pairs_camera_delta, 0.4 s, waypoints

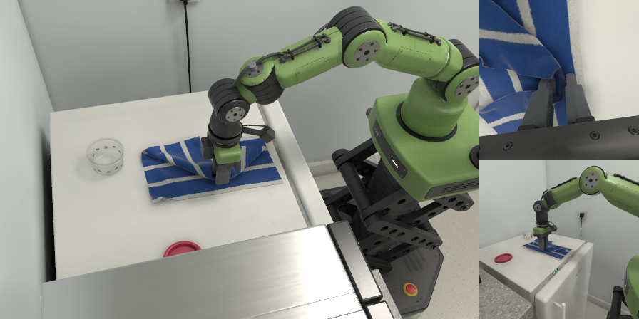R -42 32 1073, -10 63 77, 26 76 -59, 20. Camera 882, 7 -63 -78

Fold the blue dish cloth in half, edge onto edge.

position x=-20 y=-46 z=-1 rotation rx=-0.8 ry=+3.4 rz=+7.7 grip=+3
